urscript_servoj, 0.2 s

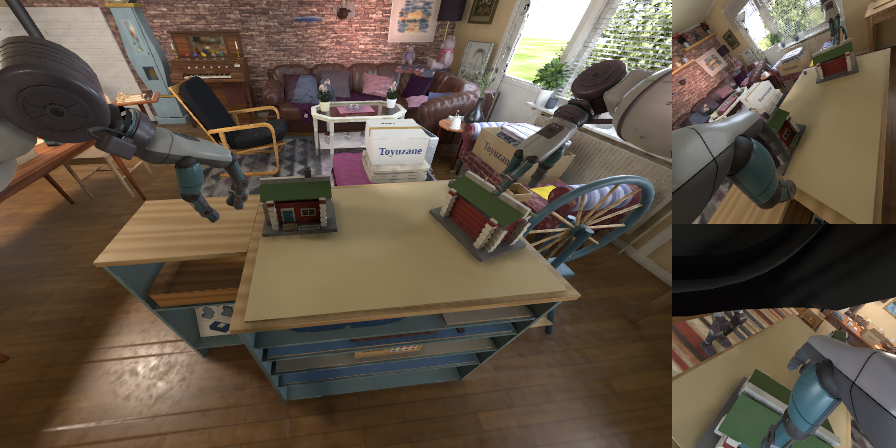R joints 125 66 -99 68 130 -97 -100, 690 -551 1073, 2 0 -100, -24 97 0, 78, tips 21 -8 153, 21 127 153, 8 54 93. L joints 114 66 -73 127 84 -68 23, 602 176 1132, 0 0 -100, -76 65 0, 31, tips 21 -32 153, 30 -83 155, 6 -83 155. Torso joints 453. Base. Head -6 42. Camera 213 -9 1416, 74 -8 -67, -11 -99 0
servoj([2.1856, 1.1584, -1.7265, 1.1911, 2.2703, -1.6946, -1.7437]) # right
rq_move(87) # right
set_thumb([0.021, -0.008, 0.153]) # right
set_index([0.021, 0.127, 0.153]) # right
set_middle([0.008, 0.054, 0.093]) # right
servoj([1.9851, 1.1445, -1.2799, 2.2249, 1.4685, -1.1850, 0.4094]) # left
rq_move(190) # left
set_thumb([0.021, -0.032, 0.153]) # left
set_index([0.030, -0.083, 0.155]) # left
set_middle([0.006, -0.083, 0.155]) # left
set_torso([0.453])
set_base([0.000, 0.000, 0.0000])
set_head([-0.1059, 0.7349])

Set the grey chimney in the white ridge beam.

servoj([2.1921, 1.2432, -1.6981, 1.2912, 2.2640, -1.6355, -1.7548]) # right
rq_move(117) # right
set_thumb([0.021, 0.003, 0.153]) # right
set_index([0.021, 0.118, 0.154]) # right
set_middle([0.009, 0.054, 0.093]) # right
servoj([1.9868, 1.1449, -1.2791, 2.2292, 1.4676, -1.1867, 0.4133]) # left
rq_move(189) # left
set_base([0.000, 0.000, -0.0005])
